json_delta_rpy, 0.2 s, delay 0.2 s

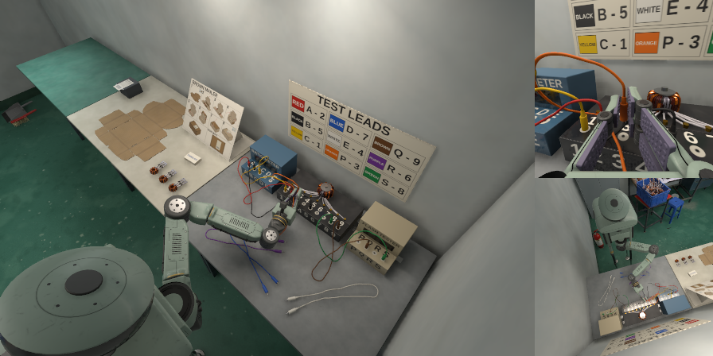R 859 56 119, 97 24 -1, 24 -97 0, 10. Base. Camera 262 -396 1122, 44 46 -77, 69 -73 -4

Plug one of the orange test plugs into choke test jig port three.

{"arm": {"position": {"x": -0.4, "y": 0.2, "z": 0.0}, "grip": 0.00}}
